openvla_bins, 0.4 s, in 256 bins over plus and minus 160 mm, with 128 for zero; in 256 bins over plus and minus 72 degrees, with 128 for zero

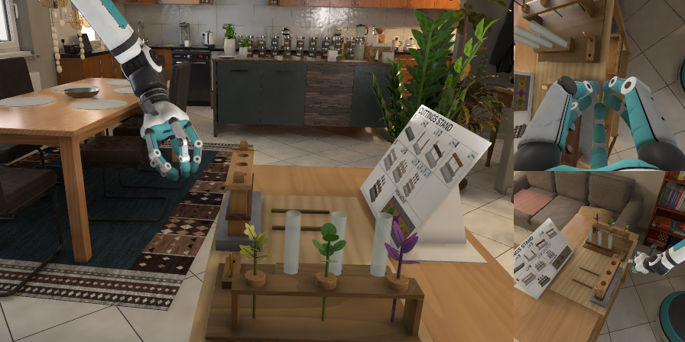R -157 -3 910, 38 91 -19, -46 36 81, 26, tips 0 -21 147, 20 -6 146, 12 17 147, -12 17 146, -20 -6 147. Base. Camera 475, 2 -95 -32

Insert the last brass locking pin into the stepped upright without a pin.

133 148 81 161 174 143 42 128 128 128 128 128 128 128 128 128 128 128 128 128 128 128 128 128 128
